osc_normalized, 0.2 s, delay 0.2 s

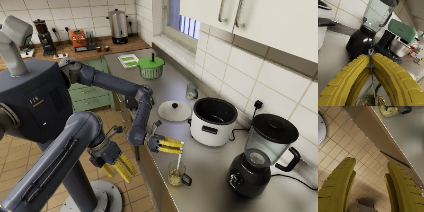R 538 -178 232, 34 4 -94, 93 -18 33, 63. L 720 60 155, 100 -3 0, -2 -82 57, 1. Camera 759 -474 802, -22 76 -61, 96 28 0

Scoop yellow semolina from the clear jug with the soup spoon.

[0.000, 0.000, 0.000, 0.000, 0.000, 0.000, -0.13, 0.000, 0.063, 0.006, -0.159, 0.004, 0.000, 0.99]
